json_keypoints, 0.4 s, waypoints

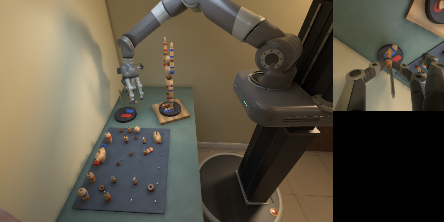R 698 -266 147, 12 14 -98, -64 77 3, 15, tips 0 -21 175, 30 95 176, 0 18 178, -30 95 176. Base. Camera 432 596 692, 4 -77 -63, -100 -2 -4
{"arm": {"points": [683.6, -282.4, 265.5, 709.1, -279.3, 146.9, 686.6, -252.2, 148.0], "thumb": [0.0, -20.9, 174.8], "index": [30.3, 95.1, 175.9], "middle": [0.0, 17.6, 177.6], "ring": [-30.3, 95.1, 175.9]}, "base": [0.0, 0.0, 0.000]}

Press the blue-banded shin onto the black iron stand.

{"arm": {"points": [717.1, -255.0, 246.2, 738.3, -246.8, 127.9, 725.2, -231.1, 128.4], "thumb": [0.0, 0.8, 165.7], "index": [30.3, 94.9, 176.0], "middle": [0.0, -14.9, 161.3], "ring": [-30.3, 94.9, 176.0]}}
